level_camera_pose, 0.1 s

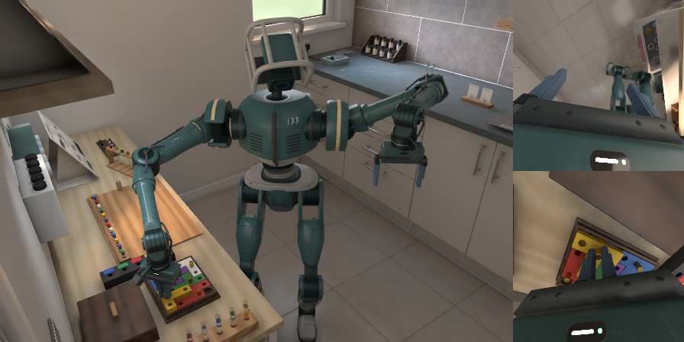R -322 951 892, -2 100 0, -95 -2 31, 12. L 383 658 1020, 0 100 0, -99 0 14, 110. Base. Camera 1013, -2 51 86, 100 4 0
R419738473498600500405498531012 L596665505500600500401500514110 B500500500

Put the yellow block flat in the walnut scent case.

R419738473498600500405498531000
